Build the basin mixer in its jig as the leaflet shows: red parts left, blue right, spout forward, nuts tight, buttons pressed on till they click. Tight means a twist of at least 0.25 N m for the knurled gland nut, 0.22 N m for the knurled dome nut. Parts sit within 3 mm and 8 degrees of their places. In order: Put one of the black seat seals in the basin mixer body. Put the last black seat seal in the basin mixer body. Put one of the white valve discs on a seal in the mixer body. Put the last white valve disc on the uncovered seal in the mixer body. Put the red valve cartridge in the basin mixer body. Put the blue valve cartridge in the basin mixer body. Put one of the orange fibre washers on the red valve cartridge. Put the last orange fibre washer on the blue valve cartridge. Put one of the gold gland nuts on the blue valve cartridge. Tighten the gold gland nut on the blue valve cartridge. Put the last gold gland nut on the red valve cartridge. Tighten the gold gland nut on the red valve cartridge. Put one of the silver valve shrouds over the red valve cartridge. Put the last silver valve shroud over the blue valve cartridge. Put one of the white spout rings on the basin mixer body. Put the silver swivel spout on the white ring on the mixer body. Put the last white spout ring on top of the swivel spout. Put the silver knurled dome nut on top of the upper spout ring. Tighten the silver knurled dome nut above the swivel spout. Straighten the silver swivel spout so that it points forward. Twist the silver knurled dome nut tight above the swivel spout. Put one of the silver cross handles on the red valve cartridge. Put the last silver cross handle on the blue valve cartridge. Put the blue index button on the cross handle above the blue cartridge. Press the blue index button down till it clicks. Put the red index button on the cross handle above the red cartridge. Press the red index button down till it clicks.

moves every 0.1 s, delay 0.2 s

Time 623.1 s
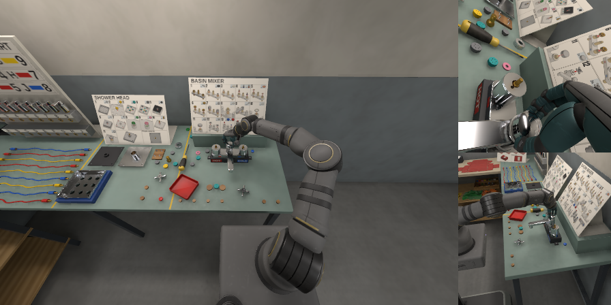C550 R502652391501600499444502583030t511518604i520560605m505560605e563578313 E500550

R501499500501569500500
R501498500502571500500e437493495
R501499500502572499500
R501499500501572499500
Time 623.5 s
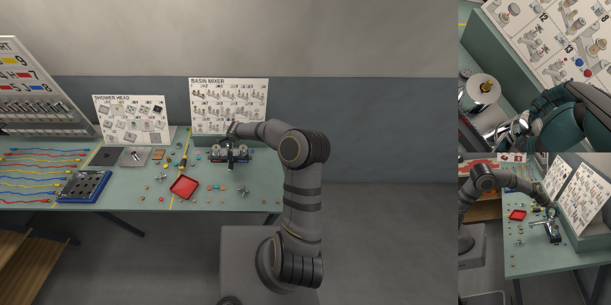C550 R502652391499600498509502600030t512518604i520560605m505561605e539565307 E500550

R500499500500571498500
R500499499500564499500
R499499498500554499500
R499499498500537499500
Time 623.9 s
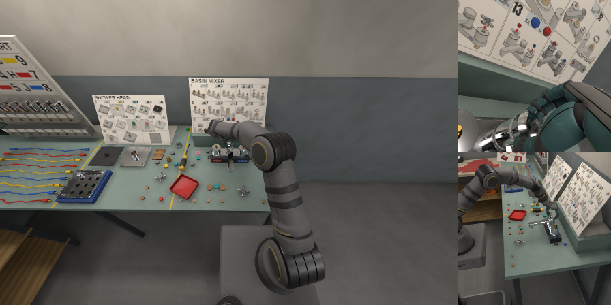C550 R503651391499600500583501556030t513517604i520559605m505560605e525575313 E500550

hold
hold
hold
hold
